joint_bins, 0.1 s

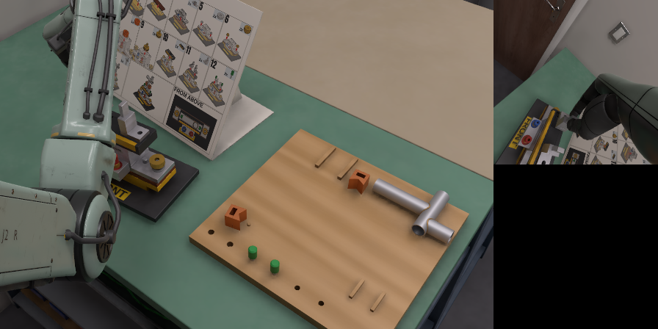R joints -17 28 95 23 -97 -50, 634 253 220, 10 -11 -99, 30 95 -7, 0, tips 19 43 148, 22 64 150, 8 54 76, -14 51 67. Torso joints 807. Base. Camera 15 -265 819, 64 25 -73, 36 -93 -1

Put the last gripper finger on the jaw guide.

128 128 127 128 129 128 0 128 128 128 128 128 128 128 128 128 128 128 128 128 128 128 128
